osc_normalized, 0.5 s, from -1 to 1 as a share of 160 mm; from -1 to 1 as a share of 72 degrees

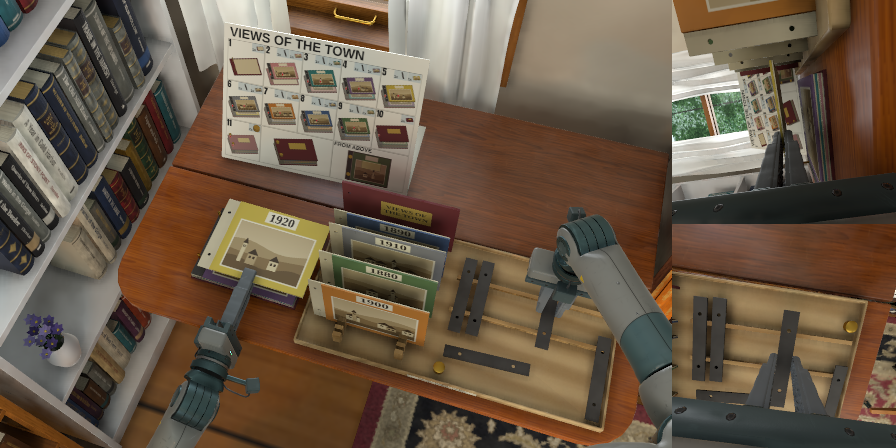R 353 -694 67, 1 -1 -100, -60 -80 0, 23. L 604 -186 66, 80 -61 0, 1 0 -100, 4. Base. Camera -27 -204 1305, 48 -12 -87, -32 -94 -4

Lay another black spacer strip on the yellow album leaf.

[0.273, 0.463, 0.537, 0.002, 0.001, 0.000, 1.00, 0.000, 0.000, 0.000, 0.000, 0.000, 0.000, 1.00, 0.000, 0.000, 0.000]
